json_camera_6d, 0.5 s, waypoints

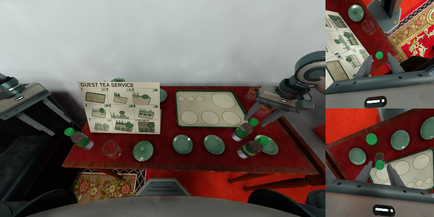R 421 54 495, 2 64 77, -87 -37 33, 56. L -422 70 442, 20 70 68, -50 67 -55, 57. Base. Head 0 50. Camera 593, -2 -64 -77
{"right": {"position": [0.421, 0.054, 0.495], "rotation": [-0.492, 0.675, -0.550, -0.870, -0.370, 0.325], "gripper": 0.056}, "left": {"position": [-0.422, 0.070, 0.442], "rotation": [0.846, 0.231, -0.481, -0.496, 0.672, -0.549], "gripper": 0.057}, "base": [0.000, 0.000, 0.000], "head": [-0.001, 0.872]}

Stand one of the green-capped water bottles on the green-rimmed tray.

{"right": {"position": [0.421, 0.059, 0.501], "rotation": [-0.492, 0.674, -0.551, -0.870, -0.368, 0.327], "gripper": 0.056}, "left": {"position": [-0.422, 0.070, 0.442], "rotation": [0.846, 0.231, -0.481, -0.496, 0.673, -0.549], "gripper": 0.057}, "base": [0.000, 0.000, 0.000], "head": [-0.002, 0.872]}
